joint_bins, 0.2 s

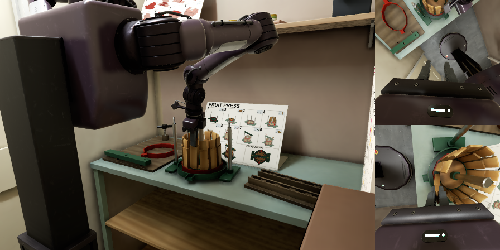R joints 97 26 -115 105 -55 -8 70, 469 -36 173, 19 18 -97, 97 10 21, 8. L joints 158 39 -115 127 -76 53 135, 332 137 479, 0 0 -100, -63 -78 0, 34. Torso joints 854. Base. Camera -394 -600 495, 80 55 -23, 55 -83 -5

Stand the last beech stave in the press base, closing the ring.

126 129 127 126 129 129 126 0 128 128 128 128 128 128 128 79 128 128 128 128
